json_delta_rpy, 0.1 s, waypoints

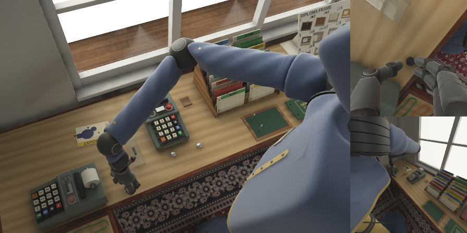R 604 177 50, 0 0 -100, -100 -2 0, 27, tips 0 -26 177, 15 24 178, -15 24 178. Base. Camera 177 454 1357, 30 -45 -84, -80 -60 3

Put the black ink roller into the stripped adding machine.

{"arm": {"position": {"x": -2.9, "y": 0.2, "z": -18.6}, "thumb": {"thumb_x": 0.0, "thumb_y": 0.2, "thumb_z": -0.8}, "index": {"index_x": 0.0, "index_y": 0.2, "index_z": 0.0}, "middle": {"middle_x": 0.0, "middle_y": 0.2, "middle_z": 0.0}}, "base": {"forward": 0.0, "left": 0.1, "turn_left": 0.0}}
